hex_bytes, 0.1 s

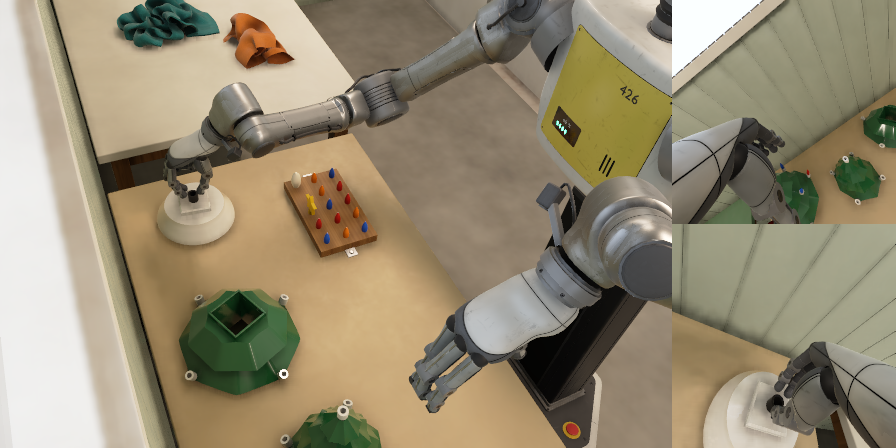R -253 971 946, 0 100 0, -100 0 -7, 18, tips 16 34 134, 26 68 135, 6 68 135, -11 43 72. L 184 618 350, 0 100 0, 91 0 41, 104, tips 9 10 133, 25 -112 135, 6 -113 135, -11 -113 131. Base. Camera 1059, 4 75 66, 100 -6 0

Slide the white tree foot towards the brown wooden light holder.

8027FC82A800800800F9C8057F38068057DE8058007DF805800800800800800800800800800000800800800800800800800800800800800800800800800
